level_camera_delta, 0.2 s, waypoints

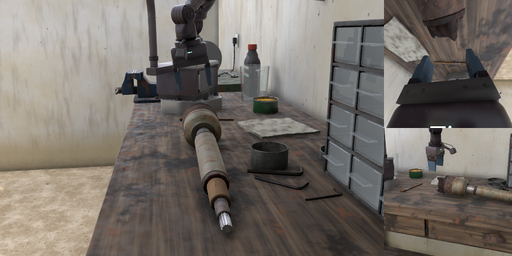R 3 139 1044, 14 99 8, -99 14 -1, 70. Camera 1169, -1 25 97, 100 2 0

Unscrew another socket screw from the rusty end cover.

R502501499500499503462
